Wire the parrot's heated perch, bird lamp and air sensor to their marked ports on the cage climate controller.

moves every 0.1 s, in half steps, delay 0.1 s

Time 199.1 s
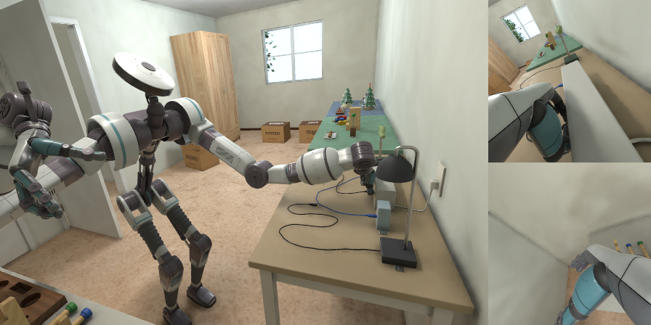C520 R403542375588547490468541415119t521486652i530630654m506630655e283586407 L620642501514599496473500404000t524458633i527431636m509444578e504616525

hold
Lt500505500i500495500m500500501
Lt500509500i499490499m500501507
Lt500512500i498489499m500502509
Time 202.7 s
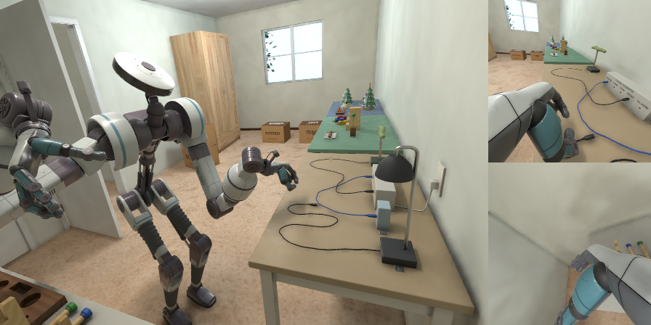C520 R403542375588547490468541415119t521486652i530630654m506630655e283586407 L541627505555581479464500407013t524465633i526418635m509446593e447666550

L520518491506500517500e495488456
L531528486508500525500e497478431
L539534484512500530500e500470418
L543540483513498534500e505462414
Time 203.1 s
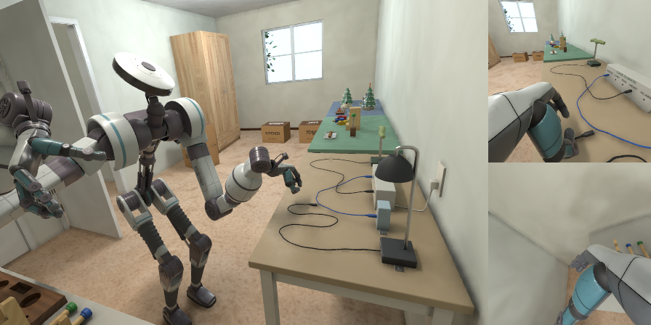C520 R403542375588547489468541415119t521486652i530630654m506630655e283586407 L545632503544588482464499407013t524465633i526418635m509446593e446664542

L543540481513498534500e510458417
L541544481512500532500e515460428
L539546484511500528500e519464444
L530546488509500518500e516480475
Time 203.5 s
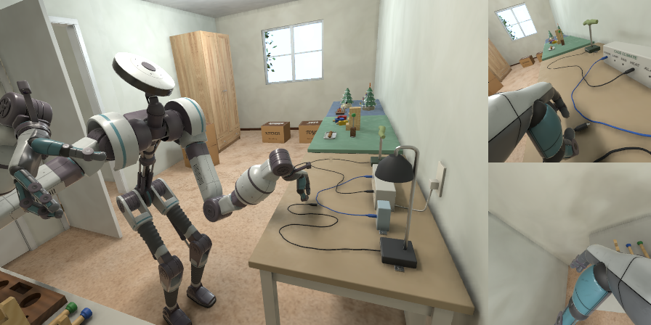C520 R403542375588547489468541415119t521486652i530630654m506630655e283586407 L554642499519598492464499407013t524465633i526418635m509446593e449654522

L517542494504500509500e511498501
L508534498e504510517
L504524499e503510518
L502516500e500508515
